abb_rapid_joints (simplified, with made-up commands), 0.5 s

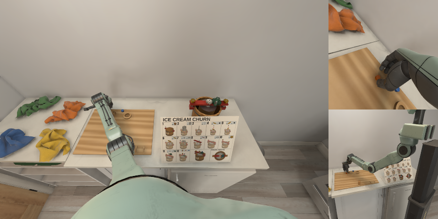R joints -7 45 55 -8 -64 14, 854 88 56, 0 0 -100, 100 -9 0, 30, tips 20 32 149, 31 81 150, 8 81 150, -13 48 80. Torso joints 723. Base. Head -25 49. Camera 101 -34 791, 60 -28 -75, -43 -90 0
MoveAbsJ [-7.0,44.5,55.3,-8.3,-63.8,13.6], v10, fine, tool0;
g_MoveTo 30.1;
Set_thumb [19.5,32.0,148.6];
Set_index [30.7,81.1,149.6];
Set_middle [7.9,81.1,149.5];
Set_ring [-13.3,48.1,79.8];
Set_torso [722.8];
Set_base [0.0,0.0,0.0];
Set_head [-25.4,48.6];

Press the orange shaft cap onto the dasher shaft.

MoveAbsJ [-7.0,44.4,51.6,-8.6,-60.0,14.3], v50, fine, tool0;
g_MoveTo 23.3;
Set_thumb [19.7,33.1,148.0];
Set_index [30.7,80.4,149.5];
Set_middle [7.9,80.7,149.3];
Set_ring [-13.3,47.9,80.0];
Set_head [-25.3,48.6];
